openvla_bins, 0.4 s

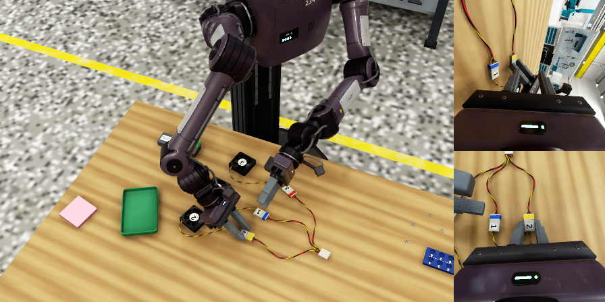R 41 214 1487, 60 70 37, -48 70 -54, 23. L 97 132 1460, -52 84 -17, -20 -31 -93, 40. Camera 1308, -5 -63 -78

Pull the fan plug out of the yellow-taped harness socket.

128 122 124 134 129 128 0 128 128 128 128 128 128 92
